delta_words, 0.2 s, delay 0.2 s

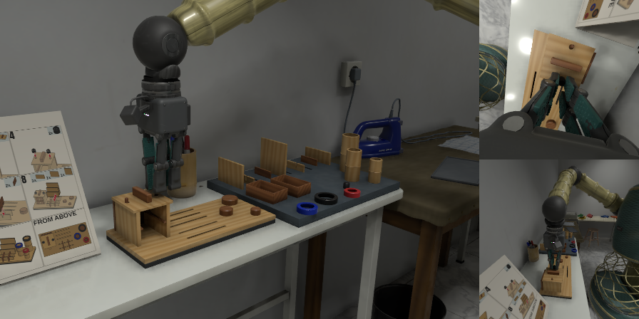R -128 268 786, 0 100 0, -65 0 76, 12. Camera 377, 1 28 96, 100 -2 0

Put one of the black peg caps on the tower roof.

R down 6 tipaway 0 close 12
